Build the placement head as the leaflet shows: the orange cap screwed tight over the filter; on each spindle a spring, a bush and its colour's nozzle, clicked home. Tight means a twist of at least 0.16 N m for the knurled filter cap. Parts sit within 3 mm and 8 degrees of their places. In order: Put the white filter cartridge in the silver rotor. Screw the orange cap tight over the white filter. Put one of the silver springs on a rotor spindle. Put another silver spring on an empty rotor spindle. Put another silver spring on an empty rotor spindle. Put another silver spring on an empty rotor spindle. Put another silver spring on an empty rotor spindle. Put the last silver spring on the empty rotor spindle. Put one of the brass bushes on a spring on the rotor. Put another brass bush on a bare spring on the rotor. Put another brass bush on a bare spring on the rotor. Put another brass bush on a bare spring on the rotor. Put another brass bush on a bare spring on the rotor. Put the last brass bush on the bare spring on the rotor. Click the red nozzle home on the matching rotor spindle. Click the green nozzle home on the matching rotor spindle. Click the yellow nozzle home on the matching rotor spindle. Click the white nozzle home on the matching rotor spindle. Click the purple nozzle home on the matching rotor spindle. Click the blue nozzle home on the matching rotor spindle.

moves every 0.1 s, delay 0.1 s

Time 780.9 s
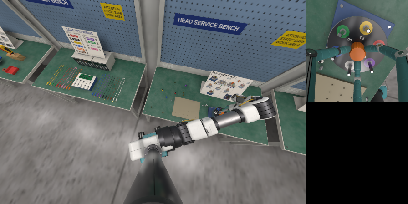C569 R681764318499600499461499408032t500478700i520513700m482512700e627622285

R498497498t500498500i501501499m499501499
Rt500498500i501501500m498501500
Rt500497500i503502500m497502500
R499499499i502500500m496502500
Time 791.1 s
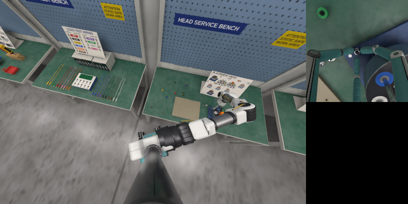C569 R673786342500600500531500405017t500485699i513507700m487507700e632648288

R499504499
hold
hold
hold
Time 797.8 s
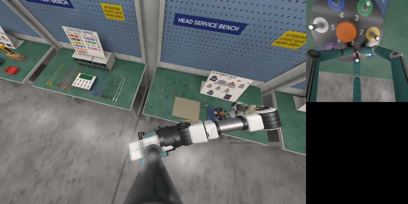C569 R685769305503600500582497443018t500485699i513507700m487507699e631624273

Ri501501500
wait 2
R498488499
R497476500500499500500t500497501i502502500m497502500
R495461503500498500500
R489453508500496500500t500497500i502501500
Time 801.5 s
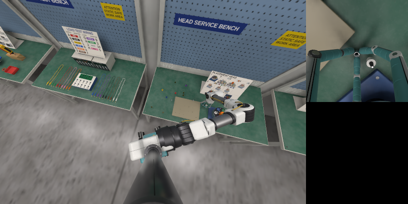C569 R649792350500600500600500497011t500488699i509506699m490506699e632651288

Ri496497500m504498500
Rt500502499i496498498m503498499
Rt500505497i492495496m508495496
hold
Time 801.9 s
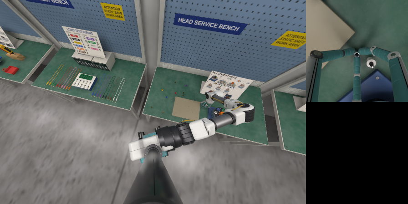C569 R649791350500600500600500497009t500489700i508505700m490506700e632651288

Ri493496497m507496497
hold
hold
R499488499500499499500
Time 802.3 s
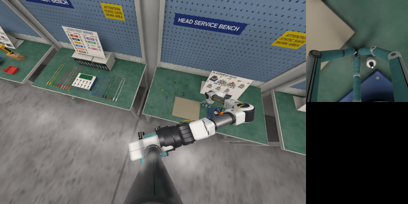C569 R649792350500600500600500497008t500489699i508505699m491505699e632651288

R499476498
R502460496500497499500
R506449493501495500500
R514441487501491500500
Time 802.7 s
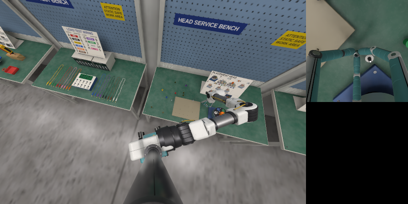C569 R650782349501600500600499500008t500489699i508505699m491505699e632641287

R522439481501489500500
R531444473500487500500
R539451467500487500500
R545461463500486499500
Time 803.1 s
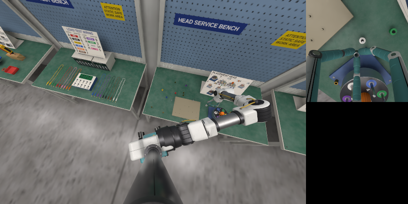C569 R657766344501600501599499511008t500489699i508505699m491505699e630627284

R549468460501485499500
R552474458501485499500
R553478456500485499500
R553483456500487499500
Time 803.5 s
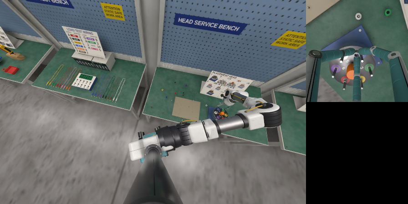C569 R673756331502600503596498527008t500489699i508505699m491505699e629619276

R551488458500488499500
R546496462500490499500
R538503468499492499500
R525512478499494499500
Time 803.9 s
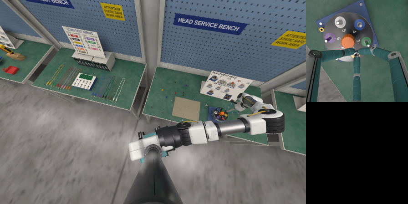C569 R691753318502600504592497540008t500489699i508505699m491505699e631622269

R514516488
R505512495
hold
hold
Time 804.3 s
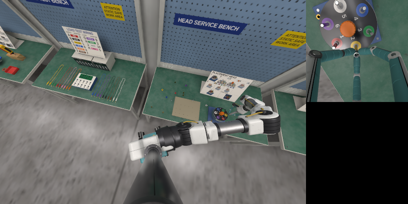C569 R695757315502600503590497543008t500489699i508505699m491505699e632626270

hold
R498499499
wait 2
R499500499501500500500
R499501499
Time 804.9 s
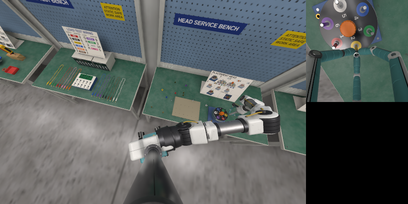C569 R695758314502600503590497543008t500489699i508505699m491505699e632626270

R499503500
R498504500
R498504500
R498504500
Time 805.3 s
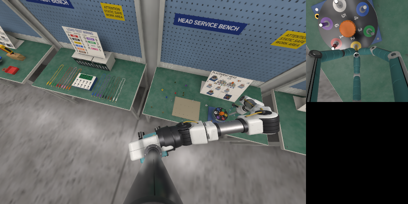C569 R695759314502600504590496543008t500489699i508505699m491505699e633627270

hold
hold
hold
hold
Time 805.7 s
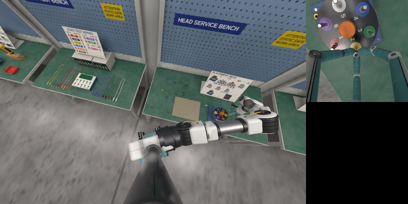C569 R695760315502600504590496543008t500489699i508505699m491505699e633628270

R498505499
R498511499
R498517499
R499518499
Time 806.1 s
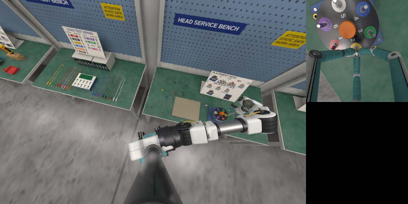C569 R695763315502600504590496543008t500489699i508505699m491505699e633629271

R499517500
R498513500t500503499i495496498m505497498
R499508499t500501500i498499500m502499500
Rt500499500i500501500m499500500
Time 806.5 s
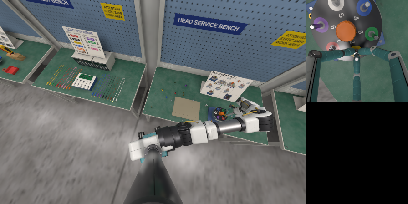C569 R695768315502600504590497542008t500489699i508504699m491505699e634633273

Rt500499500i501501500m499501500
Rt500498500i502501500m498501500
Rt500498500i502501500m498501500
Rt500498500i503501500m498501500
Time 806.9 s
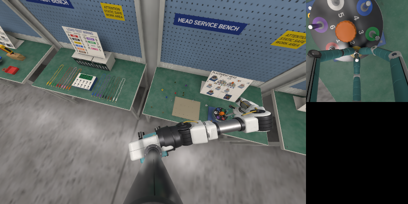C569 R695769314502600504590496543013t500486699i510506700m488506699e634634273

Ri503502500m498501500
Rt500499500i503502500
Ri502501500m499501500
hold
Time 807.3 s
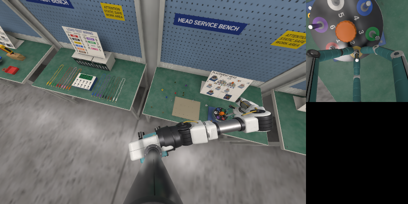C569 R695769314502600504590496543019t500485699i514508700m486507699e634634273

Rt500499501
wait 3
R498488499
R497476499t500498500i502501500m498501500
R493461497500499500500m497502500
R485454495500497500500i502501500
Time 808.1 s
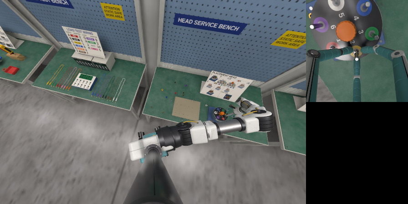C569 R695767314502600504590496543020t500483700i514508700m486508699e633632272

R468460492500493500500
R450473488499490500500e487459488
R436489486499487500500e487464494
R431501485499485500500e487470501
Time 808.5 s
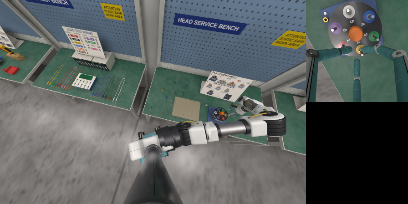C569 R687754313502600504588496548025t500482700i516509700m483510700e630618266

R430510485499483501500e489478506
R431515485499481501500
R431518486499480501500
R434518487499480501500
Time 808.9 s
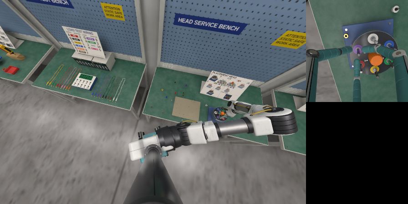C569 R666756308502600502578497563025t500482700i516509700m483510700e625607268

R445515489499484501500
R460511491500489501500
R472508493500492501500
R477506495500494500500
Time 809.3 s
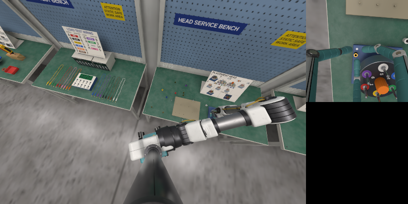C569 R648761304501600501564498577025t500482700i516509700m483510700e621602279

R478506495500494500500
R478505495500494500500
R474507495500494501500
R466511493500491501500e469519569
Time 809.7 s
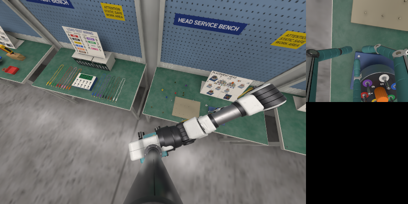C569 R641763303501600501558499581025t500482700i516509700m483510700e612602299

R456516490500488500500e468527568
R448521488500486500500e465536568
R442525487500485500500e469542559
R442531485500485500500e479546546
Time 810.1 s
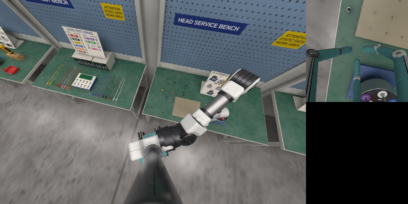C569 R630768301500600501549499587025t500482700i516509700m483510700e602608317

R444536486500485501500e490547533
R454540487499488501500e500549521
R468542490499491501500e503550516
R481538494499494500500e508542508
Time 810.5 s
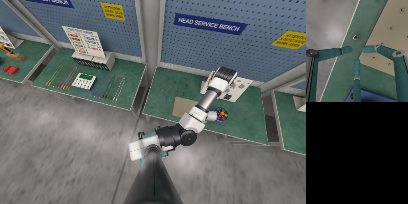C569 R613779297500600501534499594025t500482700i516509700m483510700e596623332

R491531497e514533498
R495521499e517518492
Re514510491
hold
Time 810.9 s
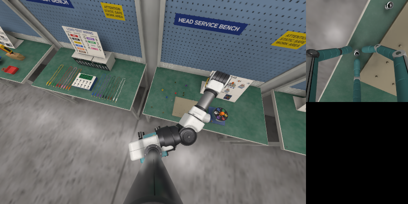C569 R608790295500600500529500596025t500482700i516509700m483510700e598635334

R499500499
hold
hold
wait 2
R500499499
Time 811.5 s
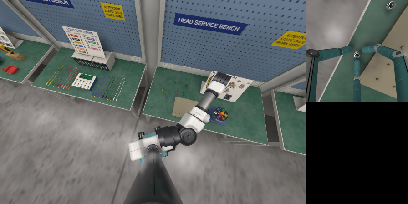C569 R608791295500600500529500596025t500482700i516509700m483510700e599635333

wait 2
R501499499501500500500
R502499499t500504500i497498500m502499500
Rt500506500i495497500m504497500
Rt500506500
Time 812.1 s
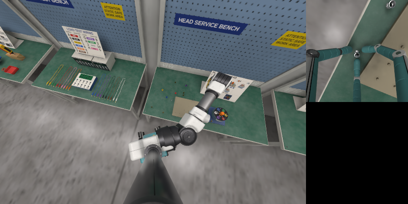C569 R608791296500600500529500596022t500484700i515508700m484509699e600635332

Rt500506500i495497500m504497500
Rt500506500i495497500m504498500
Rt500506500i495497500m505498500
Rt500503499i497499499m502499499
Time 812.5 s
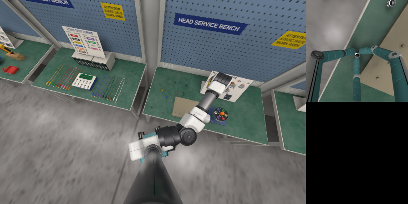C569 R609791296500600501529500596010t500491700i510505700m488506700e600635332

Rt500506497i492496496m507496497
Rt500507497i491495496m509495496
hold
Rt500505498
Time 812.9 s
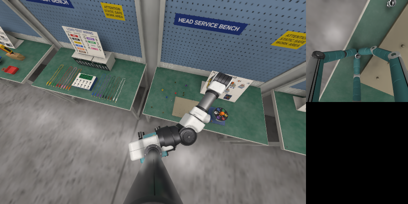C569 R609791296500600501529500596007t500493699i508505699m488506700e600635332

hold
hold
R500490499
R503479500
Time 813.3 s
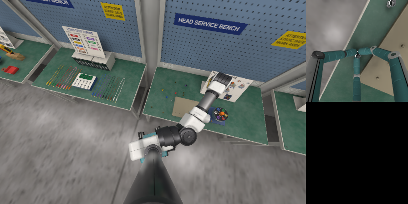C569 R609791296500600501529500596007t500493699i509505699m489506699e600635332

R512467504500499500500
R525461509
R539460514500497500500
R550462518501497500500
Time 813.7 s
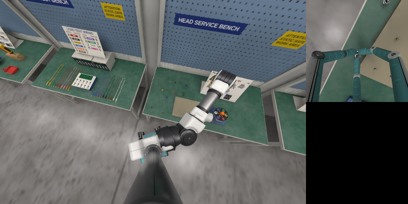C569 R614782297499600500528500596007t500493699i509505699m489506699e602621326

R556466520501496500500
R559469520501496500500i491497497m509496497
R556472519500496500500
R553475517500496499500
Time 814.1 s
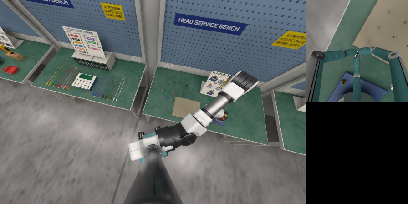C569 R629772304499600501525499597007t500493699i508505699m489506699e609609312

R551476517500496499500e536495425
R553474519501495499500
R556473520501495500500
R559472521501495500500
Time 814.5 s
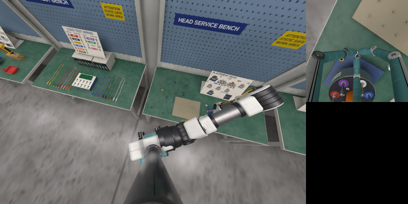C569 R646764310499600501520499598007t500493699i508506699m489506700e619605288

R560473522501495500500
R561473523501495500500e518527478
R561476523500496500500
R561480523500496500500
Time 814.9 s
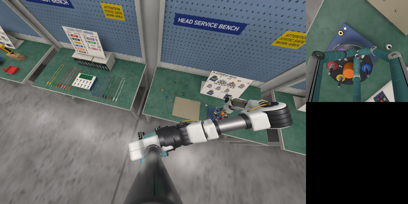C569 R666756317499600503514498599007t500493699i508506699m489506700e626610273

R557489522500497500500
R550501519501497499500
R537512514501498499500
R522519508
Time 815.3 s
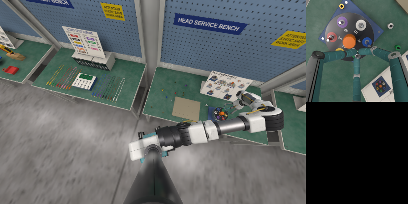C569 R685752324498600503510498599007t500493699i508506699m489506700e631621273

R510518504500499499500t500504499m510497497
hold
hold
hold
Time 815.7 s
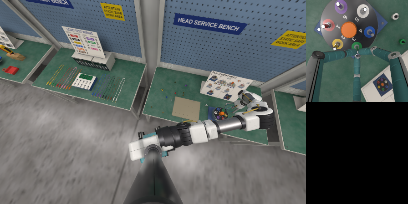C569 R690758326498600503509497600007t500493699i508506699m489507700e632630276

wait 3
R498498499
hold
hold
R498499499
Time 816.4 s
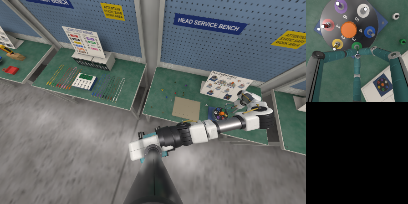C569 R691758327499600503509497600007t500493699i508506699m489507700e632630276

R498500499
R498502499
R498504499
R499504499
R499504499
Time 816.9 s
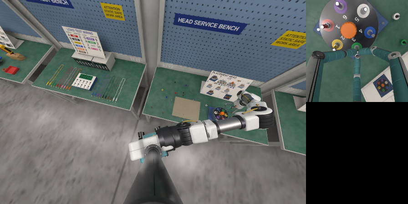C569 R690759327499600503509497600007t500493699i508506699m489507700e632630276

Rm510496496
R498501499
hold
hold
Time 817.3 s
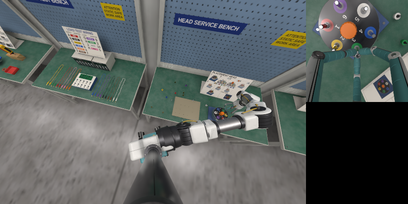C569 R691760327499600503509497600007t500493699i508506699m489507699e633631276

hold
R499505499
R499511499
R499516499
R499518500
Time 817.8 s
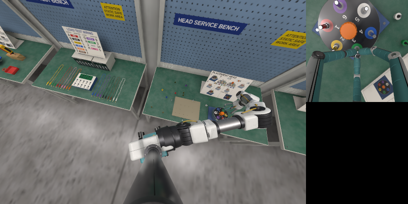C569 R691762327498600503509497600007t500493699i508506699m489507699e633633277

R498516500
R498513500t500503499i494497497m508497497
R498508499t500501499i498499499m503499499
Rt500499500i500501500m499500500
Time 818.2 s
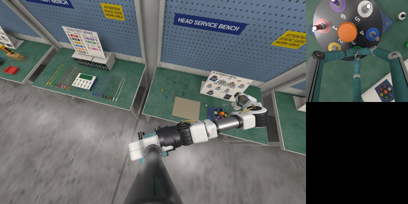C569 R691768327498600503509497600008t500492699i509505699m489506699e633637279

Rt500499500i501501500m499501500
Rt500498500i502501500m498501500
Rt500498500i502501500m498502500
Rt500494500i504502500m496502500
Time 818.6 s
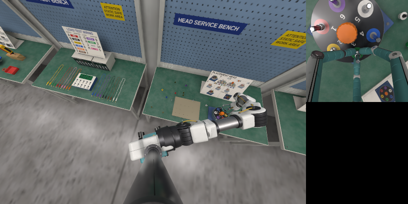C569 R690769327498600503509497600012t500490699i510507699m487507699e633638279

Rm498501500
Rt500496500m501500500
Rm502499500
hold
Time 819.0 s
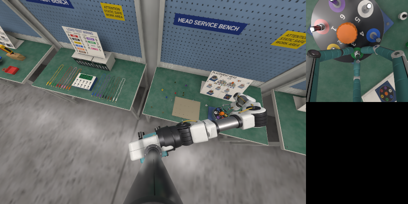C569 R690769327499600503509497600020t500485699i514508699m485509699e633638279

hold
R499488499
R498476499t500497500i503501500m498501500
R494461501
R486455504i502501500
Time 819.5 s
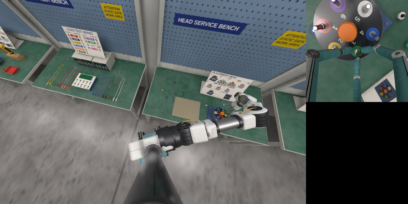C569 R690765326499600503509497600022t500483699i515509699m485509699e633636278

R470464513
R454480522500499500500e494480503
R442497530
R437507533499499500500
